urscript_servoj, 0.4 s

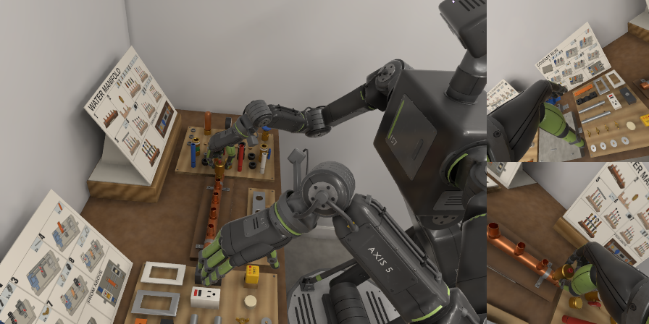R joints 29 29 -25 106 18 -86 33, 531 -220 893, 1 -1 -100, 100 -8 1, 14, tips 14 27 125, 17 68 125, 6 45 70, -10 42 62, -22 41 56. L joints 74 59 -50 107 64 -90 39, 519 299 1113, 0 0 -100, -100 0 0, 96, tips 15 12 123, 21 -106 124, 4 -106 125, -13 -107 122, -28 -104 102. Torso joints 450. Base. Camera 584 650 1635, -11 -76 -64, -99 8 8
servoj([0.4998, 0.4986, -0.4443, 1.8500, 0.3216, -1.5074, 0.5812]) # right
rq_move(217) # right
set_thumb([0.014, 0.027, 0.125]) # right
set_index([0.017, 0.068, 0.125]) # right
set_middle([0.006, 0.045, 0.070]) # right
set_ring([-0.010, 0.042, 0.062]) # right
set_little([-0.022, 0.041, 0.056]) # right
servoj([1.2973, 1.0233, -0.8669, 1.8622, 1.1230, -1.5701, 0.6750]) # left
rq_move(0) # left
set_thumb([0.015, 0.012, 0.123]) # left
set_index([0.021, -0.106, 0.124]) # left
set_middle([0.004, -0.106, 0.125]) # left
set_ring([-0.013, -0.107, 0.122]) # left
set_little([-0.028, -0.104, 0.102]) # left
set_torso([0.450])
set_base([0.000, 0.000, 0.0000])

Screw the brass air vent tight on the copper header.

servoj([0.5009, 0.4967, -0.4457, 1.8492, 0.3202, -1.5077, 0.5827]) # right
rq_move(201) # right
set_thumb([0.018, 0.023, 0.124]) # right
set_index([0.014, 0.073, 0.125]) # right
set_little([-0.021, 0.041, 0.055]) # right
set_base([0.000, 0.000, 0.0003])
